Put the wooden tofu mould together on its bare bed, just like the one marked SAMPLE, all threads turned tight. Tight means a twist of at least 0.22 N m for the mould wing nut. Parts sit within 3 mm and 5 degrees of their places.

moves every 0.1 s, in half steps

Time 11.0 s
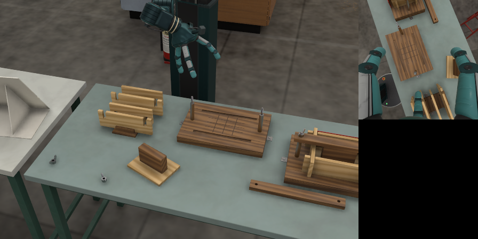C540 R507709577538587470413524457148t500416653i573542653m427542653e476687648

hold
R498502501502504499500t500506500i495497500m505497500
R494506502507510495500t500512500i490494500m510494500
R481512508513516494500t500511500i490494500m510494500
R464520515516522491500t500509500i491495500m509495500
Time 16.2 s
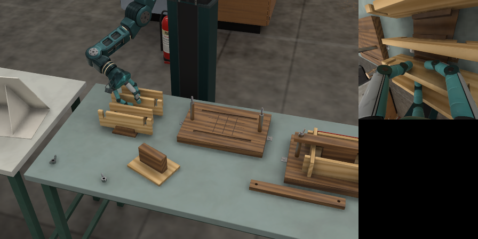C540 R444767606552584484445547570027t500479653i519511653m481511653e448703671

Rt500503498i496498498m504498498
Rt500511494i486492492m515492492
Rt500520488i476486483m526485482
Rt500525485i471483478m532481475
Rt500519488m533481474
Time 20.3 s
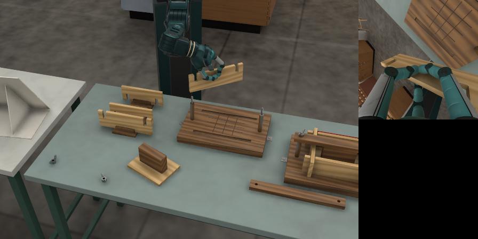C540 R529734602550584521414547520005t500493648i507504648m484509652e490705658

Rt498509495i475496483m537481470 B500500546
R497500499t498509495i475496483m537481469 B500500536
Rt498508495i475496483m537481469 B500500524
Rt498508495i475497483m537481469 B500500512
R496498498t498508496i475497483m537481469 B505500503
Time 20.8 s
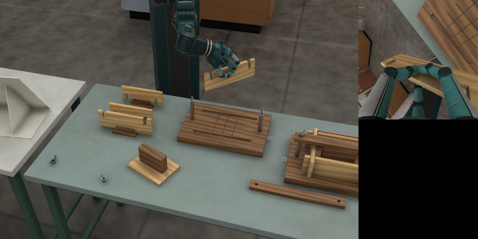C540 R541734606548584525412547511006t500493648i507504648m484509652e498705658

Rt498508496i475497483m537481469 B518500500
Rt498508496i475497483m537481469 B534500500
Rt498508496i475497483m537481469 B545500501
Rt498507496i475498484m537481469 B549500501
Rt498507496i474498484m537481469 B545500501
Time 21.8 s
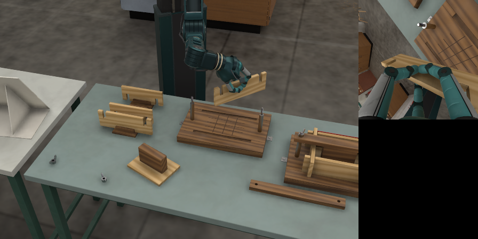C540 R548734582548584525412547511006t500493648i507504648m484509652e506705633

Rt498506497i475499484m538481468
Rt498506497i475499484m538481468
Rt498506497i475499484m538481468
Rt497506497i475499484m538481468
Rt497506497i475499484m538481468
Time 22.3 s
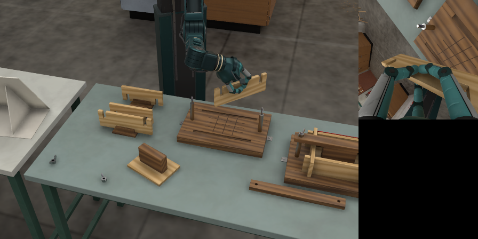C540 R548734580548584526412547511006t500493649i507504648m484509652e506705633

Rt497506497i475499485m538481468
Rt497506497i475499485m538481468
R496500491500506500500t497506496i475499484m538481467
R490500485500514500500t497506496i475499484m538481467
R474500477502524499500t497506497i475499485m538481468
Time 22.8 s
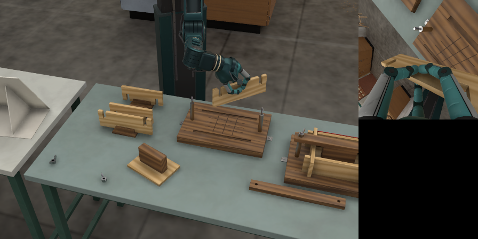C540 R547734578550584522413547517006t500493648i507504648m484509652e505705633

R460500470503532498500t497506497i475499484m538481467
R446508464503536498500t497506497i475499484m538481467
R442518462503538501500t497506497i475499484m538482467
R446530460504538502500t497506497i475499485m538482467
R452542458504538502500t497506497i475499485m538482467
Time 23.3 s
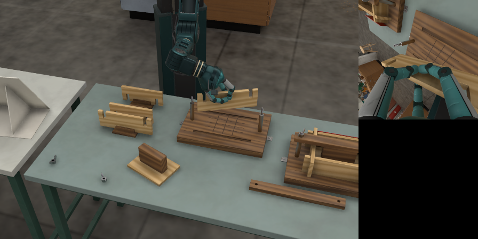C540 R533739568555583507424546547006t500493649i507504648m484509652e499707636

R462554456502538503500t497506497i475499485m538482467
R473564458501536504500t497506497i475499485m538482467
R487566463501534502500t497506497i475499485m538482467
R497566471500532500500t497506497i475499485m538482467
R503552483499524498500t497506497i475499485m538482467
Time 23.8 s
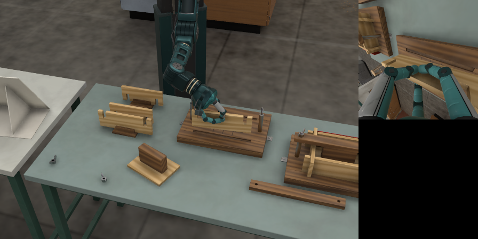C540 R528756557554584492442544569006t500493649i507504648m484509652e498708638

R504534495499514498500t497506497i475499485m538482467
R504516499499506498500t497506497i475499485m538482467
R503506501500502500500t497506497i475499485m538482467
Rt497506497i475499485m538482467
Rt497506497i475499485m538482467
Rt497506497i476499485m538482467
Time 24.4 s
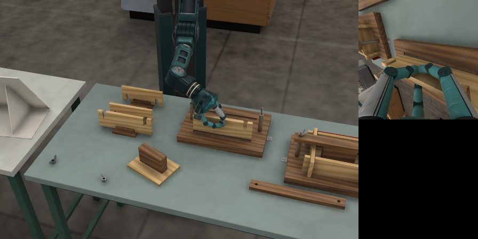C540 R529759557555583489446545571006t500493649i507504648m484509652e499709640

Rt497506497i476499485m538482467
R498500501497500499500t497506497i476499485m538482467
R498502501494502499500t497506497i476499485m539482467
R498506501492502498500t497506497i476499485m539482467
R501508502t497506497i476499485m539482467
R500508500t497506497i476499485m539482467
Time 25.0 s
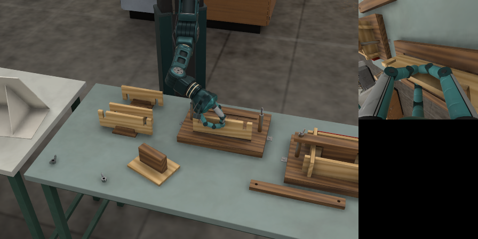C540 R528760557555582485446548569006t500493649i507504648m484509652e499710642

R500508500t497506497i476499485m539482467
R500506500t497506497i476499485m539482466
R498506501t497506497i476499485m539482466
R496504501t497506497i476499485m539482466
R496504501t497506497i476499485m539482467
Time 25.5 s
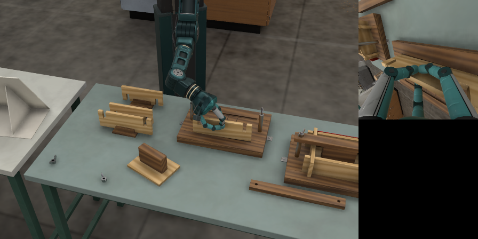C540 R528762557555582485447548569006t500493649i507504648m484509652e499710641

R500504500501500504500t497506497i476499485m539482467
R503508501502500506500t497506497i476499485m539482466
R504508499t500517489i477487481m533481476
hold
hold
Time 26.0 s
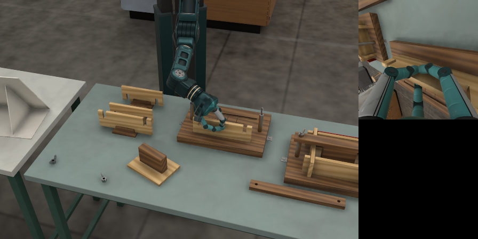C540 R529764557553584486445546570005t500494648i507504648m484509652e499709641

Rt500513491i480489484m529483480
Rt500506496i491495494m513492493
Rt500499500i501500500m501500500
Rt500499500m499500500
Rt500498500i502501500m499500500
Rt500498500i502501500m499500499
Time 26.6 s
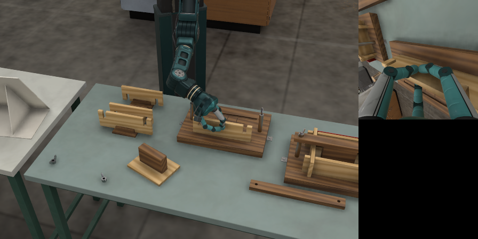C540 R528764557553584486445546570010t500492648i508505649m481511653e499709641

Rt500495500i504502500m498501499
Rt500484502i511507502m493504499
Rt500484503i512507503m493504500
Rt500488503m496502500
Ri506503502m501500500
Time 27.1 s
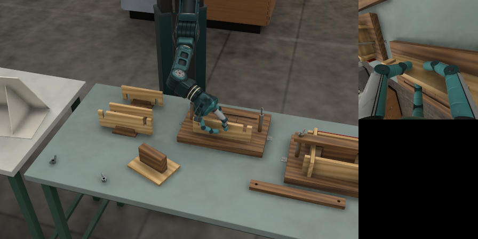C540 R528764557553584486445546570033t500476651i519511651m475514652e499709641

hold
hold
R500478500t500498501i503502501m499500501
R497458499501498504500
R484448501503494515500t500498500
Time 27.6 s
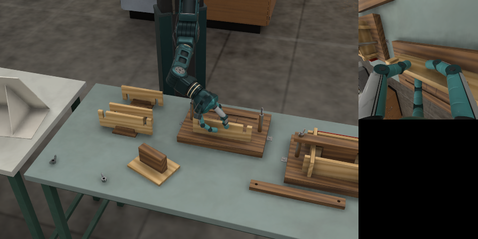C540 R528761557553584486445546570038t500473652i523513652m476514652e499710642

R466450504507492527500t500499500
R444454507508494533500
R428460508509496535500
R418466511509498535500
R411472515509500535500
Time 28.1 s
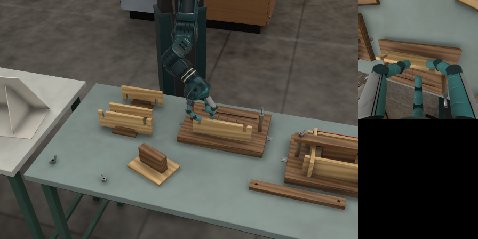C540 R512748559526596494431523569040t500472653i525514653m475514653e498708638

R406476516511502536500
R405482517511502536500
R402488519511502536500
R403492521511502536500
R401496522511502536500
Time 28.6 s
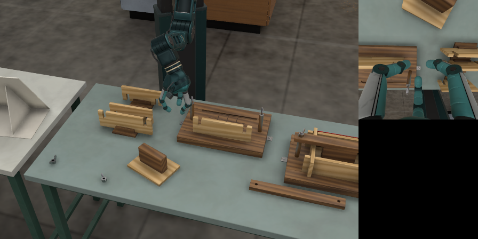C540 R485744564494600503430494571040t500472653i525514653m475514653e494706636

R402500524511502536500
R402506524511502536500
R404512523511502536500
R405516521511502536500
R410520521509502535500
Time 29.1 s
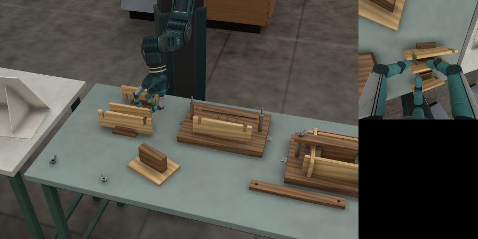C540 R458746571462592512439465571040t500472653i525514653m475514653e490705636

R414526520509500535500
R422532520511500536500
R438534516510500532500
R456532511508500529500
R476524504505498521500
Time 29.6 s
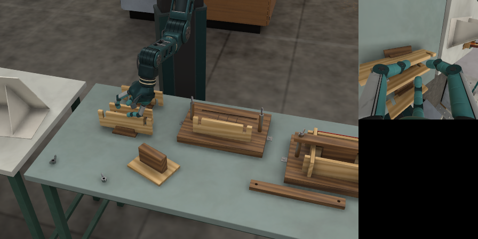C540 R438753576437575520453442567040t500472653i525514653m475514653e490706637

R491518501504498512500
R498510501502500506500
hold
hold
hold
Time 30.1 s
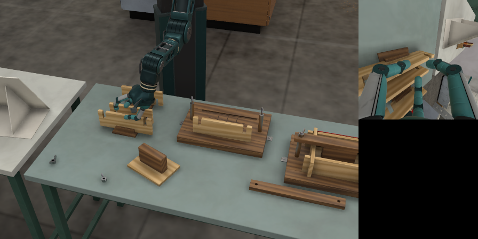C540 R437755576432571521456439566040t500472653i525514653m475514653e491706637

R500514500
R500530500
R500544500
R498550501
R498540501
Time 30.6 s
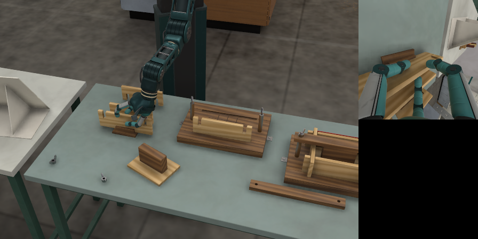C540 R436765576433571522456438566040t500472653i525514653m475514653e490706637

R500526500
hold
hold
hold
hold
Rt500506500i495497500m506497500
